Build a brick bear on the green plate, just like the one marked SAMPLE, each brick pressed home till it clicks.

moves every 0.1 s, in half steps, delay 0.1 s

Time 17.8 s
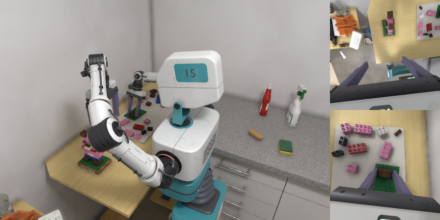C533 R443741611480594473420500559056e527674603 L437655469500600500546500589128e453616401

R502476508500502500500
R503456518498510500507
R502460554496540506500
R501476590494572510500
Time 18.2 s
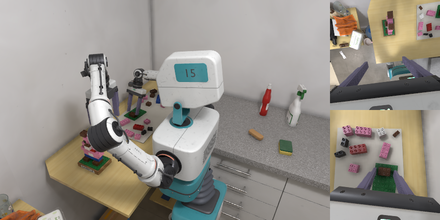C533 R444736613479594473422500562063e528673603 L437655469500600500546500589128e453616401

R502488610491588514500
R502494614493592514500e548500506
R511498621497594516500e548498508
R523496627499592516500e548498504
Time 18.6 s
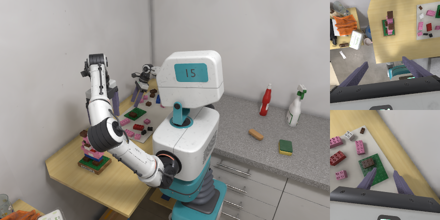C533 R444733635458590488472500596063e537673605 L437655469500600500546500589128e453616401

R539496630501586516500
R553496630505582514500
R565498627506576512500
R575498621506568510500
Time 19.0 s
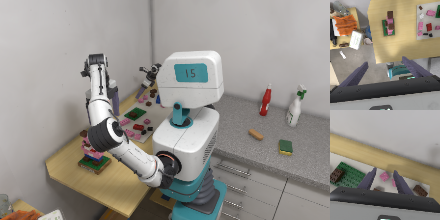C533 R452732663450584520537500593063e546673605 L437655469500600500546500589128e453616401

R582502615508560506500
R580504605508552506500
R563510580506538504500
R542516554504522500500
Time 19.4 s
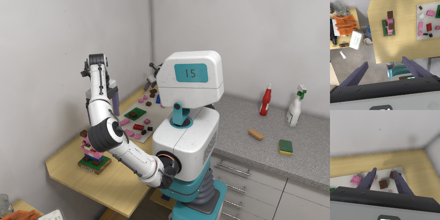C533 R469732689460580545575501566063e549674605 L437655469500600500546500589128e454616401

R519512527502510500500
hold
hold
hold
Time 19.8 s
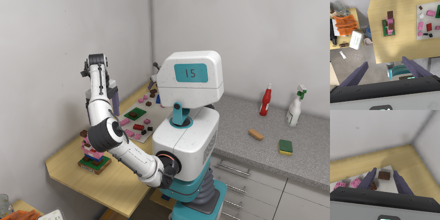C533 R475734696464579550581500558063e548675606 L437655469500600500546500589128e454616401

hold
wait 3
R500508500
R500518500
R500526500e496498500
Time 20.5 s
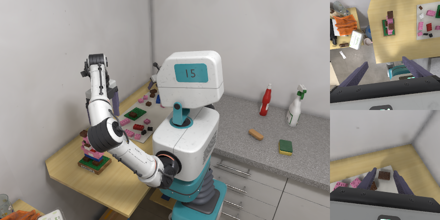C533 R475735696464579550581500558063e548675606 L437655469500600500546500589128e453616401

R500530500e496502500
R500522500
R500516500500500500460
R498508500500500500460
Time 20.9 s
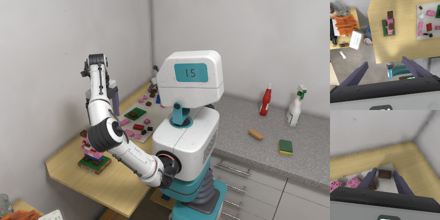C533 R475740696464579550581500558063e547676606 L437655469500600500546500589128e453616401

R500506500500500500460
R500504500500500500460
R502502500500500500490
R502502500500500498490
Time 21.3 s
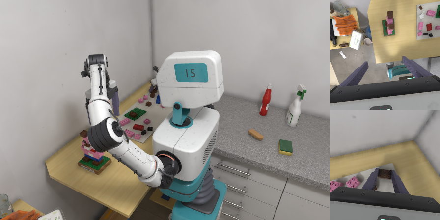C533 R474741696464579550581500558046e547677606 L437655469500600500546500589128e453616401

R502502500500500498490
hold
R500502500500500500500
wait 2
R500474500500504500500
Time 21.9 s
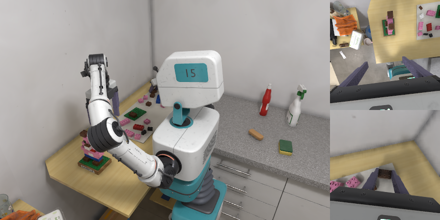C533 R474741696464579550581500558046e547677606 L437655469500600500546500589128e453616401

R496448496500512500500
R483440471500528500500
R470446447500542500500
R467460429500552500500
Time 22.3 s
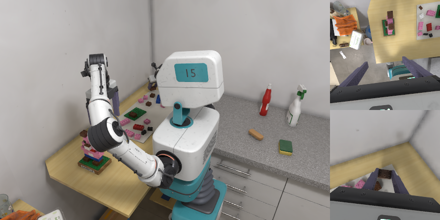C533 R472732691472579555589500545046e548673605 L437655469500600500546500589128e453616401

R467484413500562500500
R470502399500568500500
R470510387500570500500
R471516377498568500500
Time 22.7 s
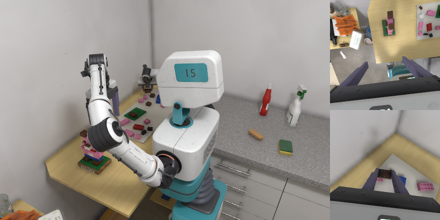C533 R465728672499578562600501500046e538666604 L437655469500600500546500589128e453616401

R471518371498562500500
R471522367498558498500
R469522369498550500500
R469524377498542500500e418508459
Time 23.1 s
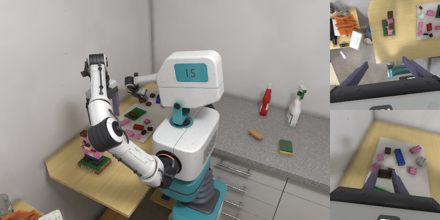C533 R459732644527578556590501456046e517665598 L437655469500600500546500589128e453616401

R478526407498528500500
R484526441498516500500
R493518474
hold
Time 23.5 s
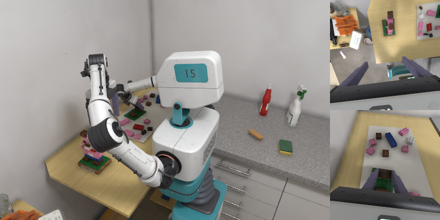C533 R455737626537578550580501441046e504668591 L437655469500600500546500589128e454616401

hold
hold
R498502500
R498506500
R500508500
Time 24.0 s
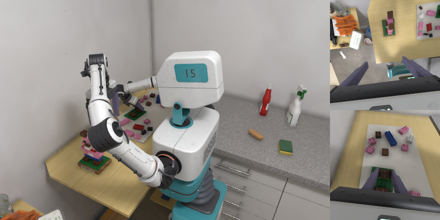C533 R455737626536579550580500441046e504668591 L437655469500600500546500589128e454616401

R500508502
R500508502
R500512500
R502528500498500500500
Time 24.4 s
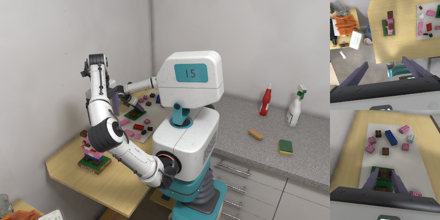C533 R455739626537579550580500440046e503669591 L437655469500600500546500589128e453616401

R504544502494500498500
R504540502
hold
hold
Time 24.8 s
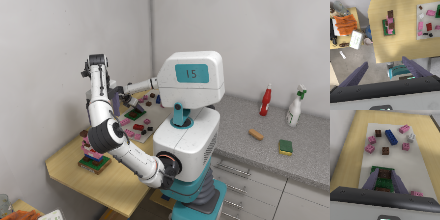C533 R455740626537578550580501440046e503670591 L438655468500600501546500589128e453616401

R506542502
hold
R504538502
R502520500496500500500
R500504500498500500511
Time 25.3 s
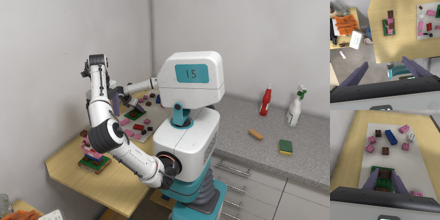C533 R455740626537578550580500440046e502670591 L438655468500600501546500589128e453616401

R500500500
hold
hold
R500496502
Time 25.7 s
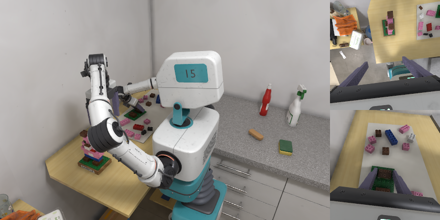C533 R455740626537579550580500440057e503670591 L437655469500600500546500589128e454616401

R506476508498498502500
R513458523496494504490
R534464561488484510500
R552482598475472515500
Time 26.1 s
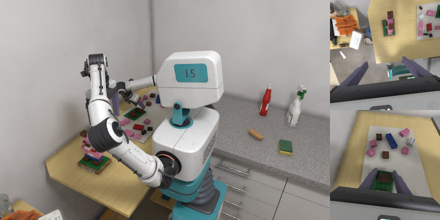C533 R457734630533581549583500444057e506667593 L437655469500600500546500589128e454616401

R568494609467462517500
R576498603463458517500
R584500593461456515500
R589504581466460511500
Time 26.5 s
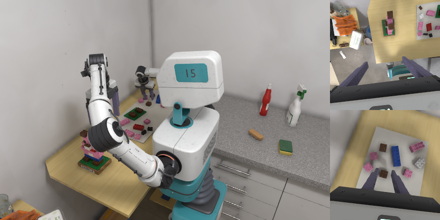C533 R472732653511594532595499469047e532667603 L437655469500600500546500589128e453616401

R576514563476472505500
R552520542488482502500
R525512521496492500500
R508504506500498500500
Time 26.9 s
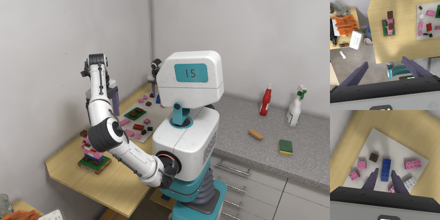C533 R487735665502598517599500487047e542671605 L437655469500600500546500589128e454616401

hold
hold
R498510500e498498500
R498520500e498498500
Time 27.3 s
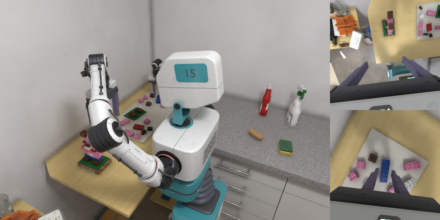C533 R487736666502598518599500487047e543671605 L437655469500600500546500589128e453616401

R498526500
R500528498
R500524500
R502516500500500500460
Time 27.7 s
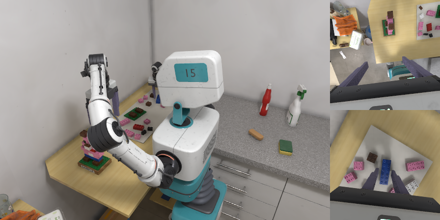C533 R486741665502598518599500487047e543672605 L437655469500600500546500589128e453616401

R500510500498500500460
R500506500500500500460
R498502500500500500461
hold
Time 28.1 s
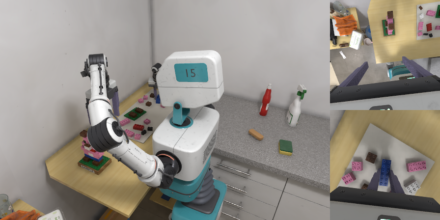C533 R487743665502598518599500487030e542673605 L437655469500600500546500589128e453616401

hold
hold
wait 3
R496478494
R487454483500504500500
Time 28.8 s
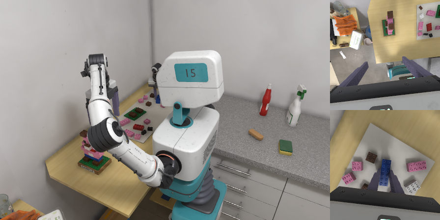C533 R486743665502599517599500487030e542673605 L437655469500600500546500589128e453616401

R462448456500514500500
R437458430500524500500
R423472413500530498500
R420484407500534500500
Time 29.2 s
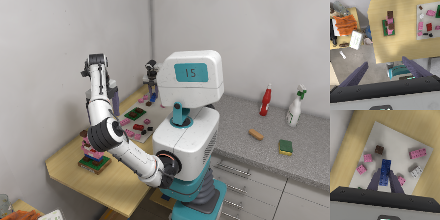C533 R476733654504598517597500475030e540669604 L437655469500600500546500589128e453616401

R420494405498534500500
R420498405498534500500e433484481
R420500407498532500500e429482475
R423504413500528500500e433492473
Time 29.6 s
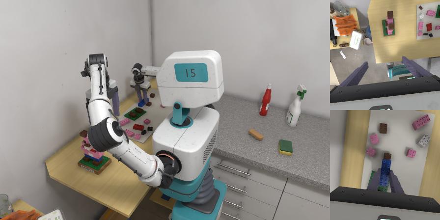C533 R459731633509598515587500451030e527666601 L437655469500600500546500589128e453616401

R442512434500520500500
R462518456500510502500
R483514479498504502500
R494506494
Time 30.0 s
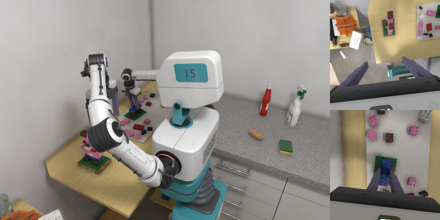C533 R448734620511598514580500441030e515665597 L437655469500600500546500589128e453616401

hold
hold
R500502502
R500506502
R500508500
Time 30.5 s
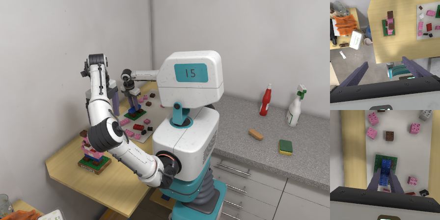C533 R447734619510599513580500440030e514666597 L437655469500600500546500589128e453616401

R500506500
R500508500
R502514500
R504530500498500498500
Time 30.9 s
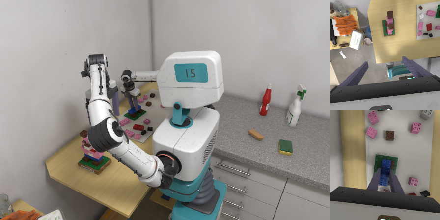C533 R447736619510599514580500440030e514666597 L437655469500600500546500589128e453616401

R506548502
R506552502
R508552502496500496500
hold
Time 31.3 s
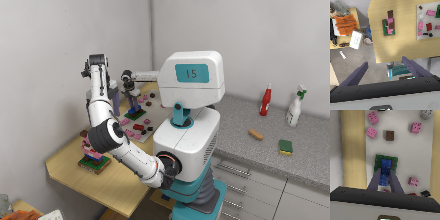C533 R447736620510599514580501440030e513667597 L438655468500600501546500589128e453616401

hold
R504524500498500498500
R502498500500500500500
R500492500
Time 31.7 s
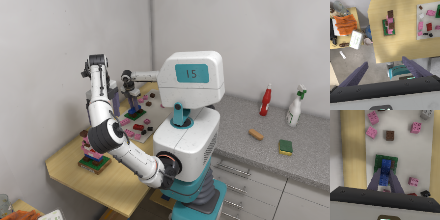C533 R447736620510598514580500440030e513667597 L438655468500600501546500589128e453616401

hold
hold
hold
R500502500
